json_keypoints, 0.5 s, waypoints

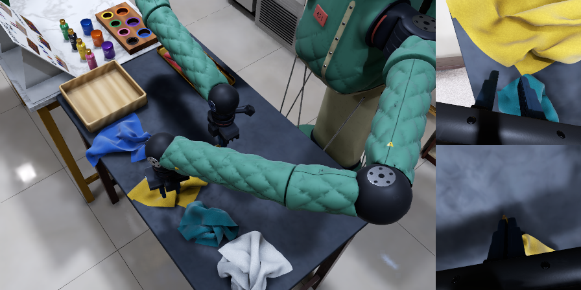R 586 69 57, 0 0 -100, -1 100 0, 2. L 816 156 87, 0 0 -100, -98 20 0, 30. Base. Camera 992 712 1104, -30 -50 -81, -86 51 0
{"right": {"points": [585.7, 68.5, 177.4, 586.1, 57.7, 57.4, 585.9, 79.8, 57.5]}, "left": {"points": [815.4, 156.3, 206.6, 791.4, 160.9, 86.5, 840.3, 150.9, 86.8]}, "base": [0.0, 0.0, 0.000]}

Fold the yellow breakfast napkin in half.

{"right": {"points": [544.8, 36.5, 180.0, 546.1, 25.5, 60.0, 544.3, 48.2, 60.0]}, "left": {"points": [796.1, 155.0, 206.7, 772.1, 160.7, 86.7, 820.4, 148.2, 86.8]}, "base": [0.2, 0.4, 0.000]}
